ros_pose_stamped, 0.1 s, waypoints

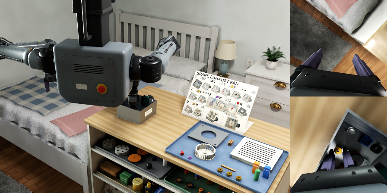R 412 -65 46, -3 2 -100, 95 30 -3, 27. L 331 401 181, 1 0 -100, 0 -100 0, 94. Base. Camera -1273 -488 1004, 88 18 -44, 20 -98 2
right_pose: {position: {x: 0.4124, y: -0.0648, z: 0.0455}, orientation: {x: -0.592, y: -0.806, z: 0.003, w: 0.019}}
right_gripper: {position: 0.0273}
left_pose: {position: {x: 0.3312, y: 0.4008, z: 0.1814}, orientation: {x: -1.000, y: 0.002, z: -0.003, w: 0.000}}
left_gripper: {position: 0.0940}
base: {forward: 0.0000, left: 0.0000, turn_left: 0.000}

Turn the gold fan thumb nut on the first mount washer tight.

right_pose: {position: {x: 0.4101, y: -0.0636, z: 0.0397}, orientation: {x: -0.557, y: -0.830, z: 0.004, w: 0.021}}
left_pose: {position: {x: 0.3313, y: 0.4008, z: 0.1817}, orientation: {x: -1.000, y: 0.000, z: -0.005, w: 0.001}}
base: {forward: -0.0001, left: 0.0000, turn_left: 0.000}
